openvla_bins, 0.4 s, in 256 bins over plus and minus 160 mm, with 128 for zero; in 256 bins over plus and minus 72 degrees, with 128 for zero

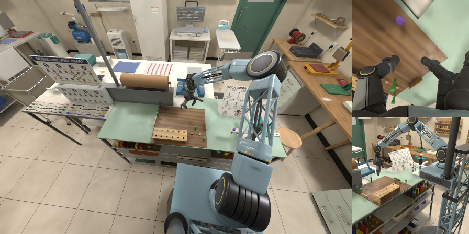R 126 -107 1093, 1 59 81, 83 -45 32, 52, tips 0 -39 176, 30 125 157, 0 37 178, -30 125 157. Base. Camera 1847, 0 -59 -81

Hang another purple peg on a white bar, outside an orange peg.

84 105 156 127 136 140 88 128 128 128 128 128 128 128 128 128 128 128 128 128 128 128
